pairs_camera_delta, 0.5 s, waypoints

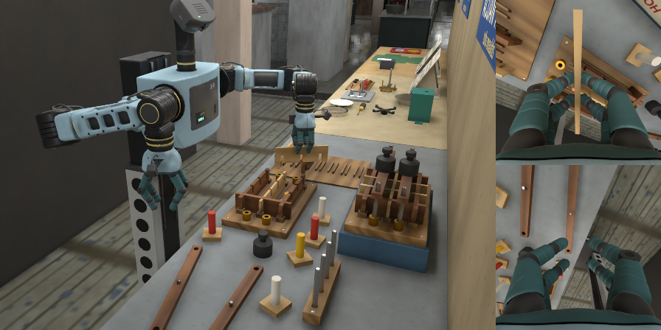R -193 84 1013, 0 92 39, -100 -2 4, 28, tips 19 -22 131, 19 22 131, -19 22 131, -19 -22 131. L 183 -54 1458, 0 91 40, 15 40 -90, 1, tips 19 8 131, 19 -10 131, -19 -10 130, -19 8 131. Base. Camera 693, 0 -92 -39

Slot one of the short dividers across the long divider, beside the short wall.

R: position x=+0 y=+0 z=+0 thumb thumb_x=+0 thumb_y=+0 thumb_z=+0 index index_x=+0 index_y=+0 index_z=+0 middle middle_x=+0 middle_y=+0 middle_z=+0 ring ring_x=+0 ring_y=+0 ring_z=+0 | L: position x=-104 y=+54 z=-87 rotation rx=-0.2 ry=+27.0 rz=+11.7 grip=-1 thumb thumb_x=+0 thumb_y=-23 thumb_z=-13 index index_x=+0 index_y=+36 index_z=-25 middle middle_x=+0 middle_y=+33 middle_z=-23 ring ring_x=+0 ring_y=-33 ring_z=-23 | base forward=+0 left=+0 turn_left=+0.0
